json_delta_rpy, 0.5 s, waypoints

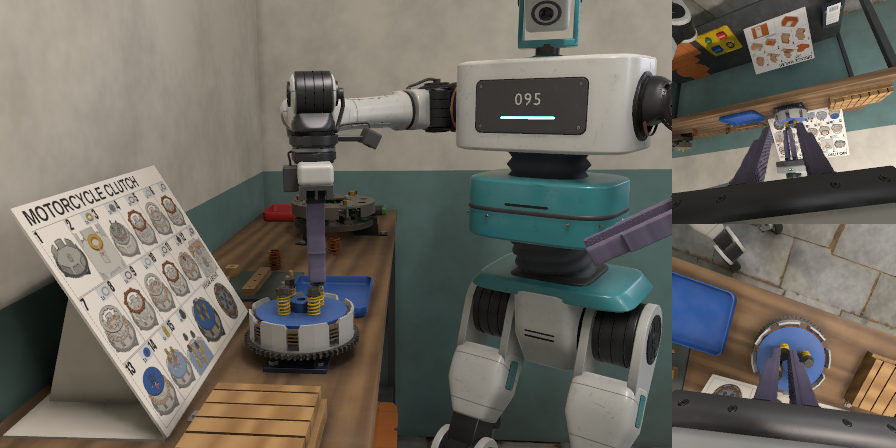R 558 -139 940, 0 0 -100, 72 69 0, 13. L 415 215 997, 33 -80 -50, 92 38 0, 40. Base. Camera 1229 463 1196, -75 -63 -20, -64 77 -2

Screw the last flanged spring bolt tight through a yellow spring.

{"right": {"position": {"x": 0.3, "y": 0.8, "z": -0.1}, "rotation": {"roll": 0.0, "pitch": -0.2, "yaw": -66.2}, "grip": 0.00}}
